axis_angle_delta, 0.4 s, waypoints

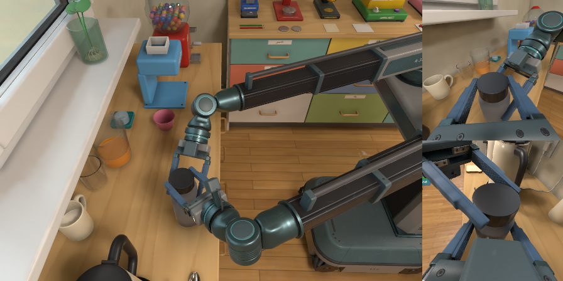R 843 321 927, 20 81 -56, 97 -24 0, 68. L 845 318 992, 59 -75 -28, -78 -62 0, 61. Camera 745 703 1573, 4 -66 -75, -100 -3 -2

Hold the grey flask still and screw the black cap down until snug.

right position: 0.0 0.0 0.1; rotation: 0.59 -0.24 0.77 0.3; gripper: 5.9
left position: 0.0 -0.1 -0.1; rotation: 0.00 0.00 -1.00 25.2; gripper: 5.1
